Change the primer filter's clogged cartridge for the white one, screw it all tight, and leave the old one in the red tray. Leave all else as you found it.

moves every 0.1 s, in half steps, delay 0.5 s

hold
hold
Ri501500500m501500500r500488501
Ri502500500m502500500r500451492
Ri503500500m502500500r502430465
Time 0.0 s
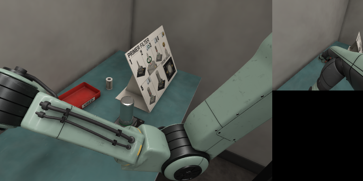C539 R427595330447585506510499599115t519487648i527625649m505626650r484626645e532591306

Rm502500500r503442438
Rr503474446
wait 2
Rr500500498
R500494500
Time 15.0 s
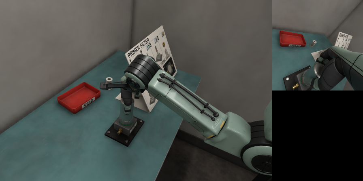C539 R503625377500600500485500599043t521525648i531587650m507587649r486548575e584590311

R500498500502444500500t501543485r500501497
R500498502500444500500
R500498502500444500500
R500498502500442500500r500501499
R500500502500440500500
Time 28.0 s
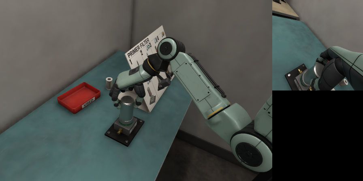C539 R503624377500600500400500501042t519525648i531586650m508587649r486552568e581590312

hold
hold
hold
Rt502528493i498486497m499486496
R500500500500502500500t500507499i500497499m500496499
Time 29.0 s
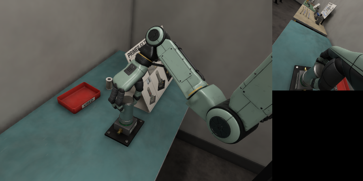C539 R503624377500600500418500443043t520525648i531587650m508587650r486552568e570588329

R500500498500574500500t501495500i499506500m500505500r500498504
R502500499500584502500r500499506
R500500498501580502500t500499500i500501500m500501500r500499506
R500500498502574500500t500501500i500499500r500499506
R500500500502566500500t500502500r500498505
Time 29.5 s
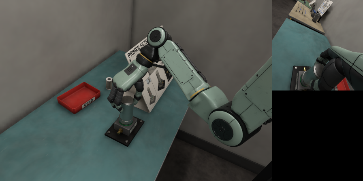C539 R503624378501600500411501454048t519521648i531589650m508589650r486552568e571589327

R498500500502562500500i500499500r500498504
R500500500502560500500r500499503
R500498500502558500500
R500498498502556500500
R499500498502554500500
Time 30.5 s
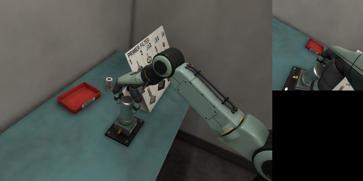C539 R503624377500600500432500573054t520519648i531593650m508593650r486548580e590590304

R498500500500570498500
R498502501498576500500
R498500501498570500500
R498498500499540498500
R500500498
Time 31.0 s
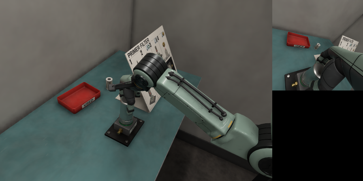C539 R503624377499600500483500599054t520519648i531593650m508593650r486548580e587590309

hold
hold
Rt499502500i500498500m500497500
Rt499504500i500495500m500495500
R500500502500498500500t500504500m500495500
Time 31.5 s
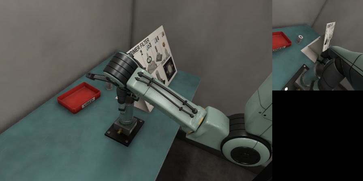C539 R503624377500600500536500593054t520519648i531593650m508593650r486548580e573590315

R500500500500496500500t500504500i500496500m500495500
R500500500500496500500t501506500m500497499
R500500500500490500500t502523495i499490498m500490496r500501497
R500500500500460500500t503538489i498482496m499482494r500500496
R500500500500432500500t503543486i498479495m499480493
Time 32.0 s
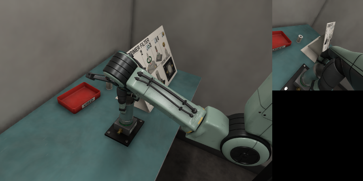C539 R503624377500600500535500594049t519521648i531589650m508589650r486548580e573590316

R502498500500424502500t504543485i498477494m500479492r500500497
R502498500500430502500m500479493r500500497
R500500500501434502500r500500497
R500500500501438502500r500501497
R500498500500442502500t503543485r500501497
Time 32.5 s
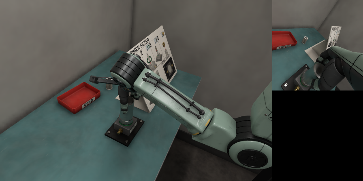C539 R503624377501600499513501599043t520524648i531587650m507587649r486549577e577590314

R500500500500444500500
R500500500500446500500r500501497
R500500500500446502500
R500500500500444502500
R500500500500442500500t502542485r500502498
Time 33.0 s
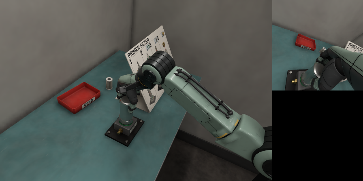C539 R503624377500600499450501587043t520525648i532587650m508587650r486549572e589590307

R498500500500440500500
R498500500500438500500
R500500500500432500500
R500500500500426500500
R498500500498420500500
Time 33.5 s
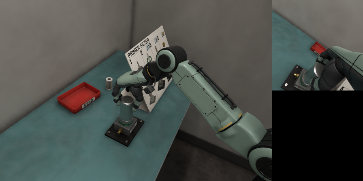C539 R503624377500600500413500549043t520525648i532587650m508587650r486550569e588590305

R500500500498414500500
R500500500498420500500
R498500500499454498500
hold
hold
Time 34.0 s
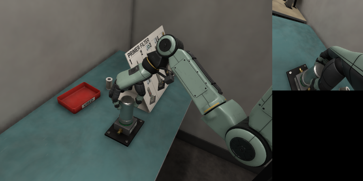C539 R503624377500600500401500485043t519525648i532587650m507587650r486552567e579590315

Rt502529493i497486497m500486496
R500500500500502500500t500507499i499497499m500496499
R500500500500504500500t500499500i501500500m500501500
Ri501500500
R500500498500506500500i500501500
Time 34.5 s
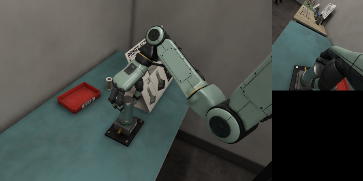C539 R503624377500600500418500443043t520525648i532587650m508587650r486552567e570588329

R500500500500516500500t501500500m500501500
R500500500500546500500t501498500i500504500m500503500
R500500498500574500500t501495500i499506500m500506500r500498504
R501500496500582500500t500496500i499504500m500504500r500499506
R500500498502580500500t500499500i499501500m500501500r500499506
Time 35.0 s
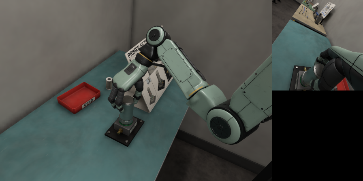C539 R503624377500600500416500445047t519522649i533588650m508589650r486552567e570588329

R500500500502574500500t500501500i499498500r500499507
R500500500502566500500t500502500
R500500500502562500500i500499500r500498505
R500500498502560500500
R500500498502558500500
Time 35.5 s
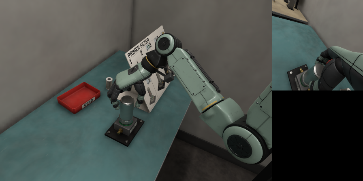C539 R503624377501600499400501498057t520518649i531594650m508594650r486551572e578590317

R500498500502556500500
R500500500502556500500
R498500500502556500500
R498500500500556498500
R500500500500558498500
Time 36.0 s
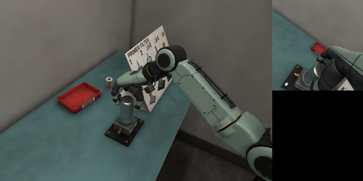C539 R503624377500600499418501557054t520519649i531592650m508593650r486548579e587590305

R498500500500560500500
R498500500500564500500
R498500500499570498500
R500500500499578498500
R498500501500572498500
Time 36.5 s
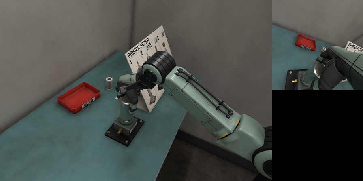C539 R503624377500600500460500591054t520519649i531592650m508593650r486548579e590590306

R498500500499540498500
hold
hold
R502500500500500500500
hold
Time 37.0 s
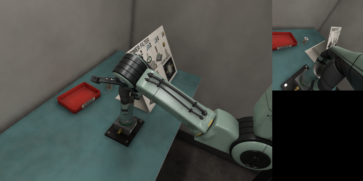C539 R503624377499600500526500597054t520519649i531592650m508593650r486548579e578590314

Rt500502500i500498500m501497500
R498500500498498500500t500505500i500495500m501495500
Rm500495500
R500500500500498500500t500504500i500495500m500495500
R500500500500496500500t500502500i500499500m500498500
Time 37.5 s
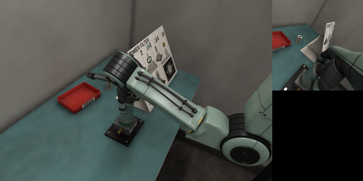C539 R503624377500600500536500593054t520519649i531592650m508593650r486548579e572590316

R500500500500496500500t501519496i499491498m500491497r500500498
R500500500500484500500t502536490i498484496m499484494r500500496
R500500500500454500500t503544485i498479494m499480492
R500500500500428500500i498480495r500500496
R502498500501426502500t504543485i498478495m500478493r500500497
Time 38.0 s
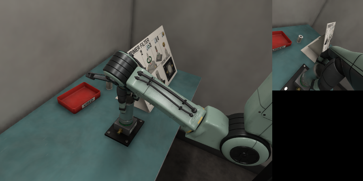C539 R503624377500600499535500594046t520522649i531588650m508588650r486548579e572590316

R502498500501432502500r500501497
R500500500500434500500t504543485r500501497
R500500502500438502500
R500500500500442502500r500501497
R500500500501444502500
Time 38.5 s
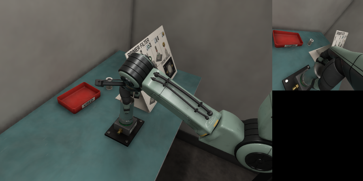C539 R503624377501600499495501600042t519525648i531586649m508587649r486548574e581590312

R500500500500446502500
R500500500500446500500t505544485i496479494r500501498
R500500502500444500500
R500500502500442500500
R500500500500440500500
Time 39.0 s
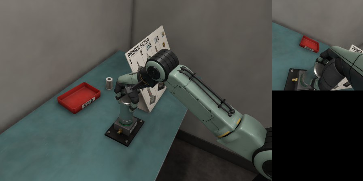C539 R503624377501600500439501580042t519525649i532586650m508587650r486550570e590590306

R500500502500436500500
R500500502498430500500
R500500500498424500500
R500500500500418500500
R500500502500412500500
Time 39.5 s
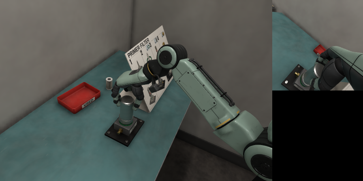C539 R503624377500600500407500537042t520525649i531586650m508587650r486551568e586590306

R500500502498426500500
R498500501499462498500
hold
R500500500
hold
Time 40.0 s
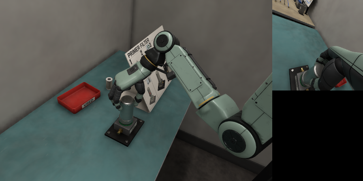C539 R503624377499600501406500466042t520525649i531586650m508587650r486551568e576590320

Rt501525494i499488497m500488496
R500500500498502500500t500502500i500499500m500499500
Rt500499500i500501500m500501500
R500500500500504500500
R500502500500506500500t500500499i499501500
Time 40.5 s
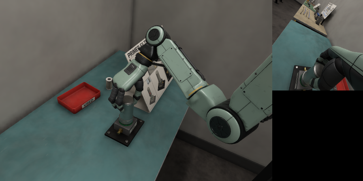C539 R503624377500600500418500443042t521525649i531586650m508586650r486551568e570588329

R500502500500506500500m500501500
R500500500500524500500t500497500i500504500m500504500
R500500500500560500500t500495500i500507499m500507499r500498505
R502500499500580500500t499496501i500505500m500504500r500499506
R503500497502582500500t499500500i500501500m500501500r500499506
